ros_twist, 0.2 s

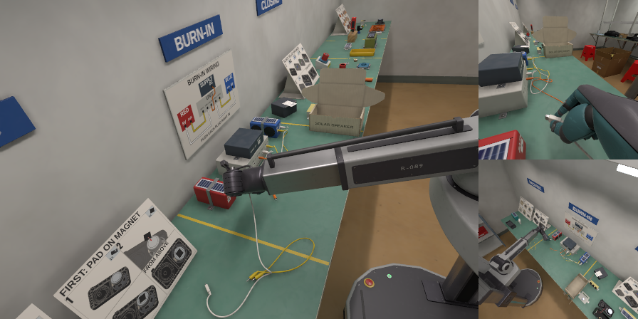R 705 -106 108, 44 -38 -81, -73 -68 -8, 0, tips 16 43 122, 16 62 122, 6 34 71, -8 29 64, -17 31 56. Base. Camera 452 616 785, 29 -76 -58, -96 -25 -15

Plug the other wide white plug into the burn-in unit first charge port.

twist: {linear: {x: -0.014, y: -0.102, z: -0.005}, angular: {x: 0.42, y: -0.25, z: 0.13}}
gripper: {position: 0.000}
thumb: {thumb_x: 0.000, thumb_y: 0.000, thumb_z: 0.000}
index: {index_x: 0.000, index_y: 0.000, index_z: 0.000}
middle: {middle_x: 0.000, middle_y: 0.000, middle_z: 0.000}
ring: {ring_x: 0.000, ring_y: 0.000, ring_z: 0.000}
little: {little_x: 0.000, little_y: 0.000, little_z: 0.000}
cmd_vel: {linear: {x: 0.000, y: 0.000}, angular: {z: 0.00}}
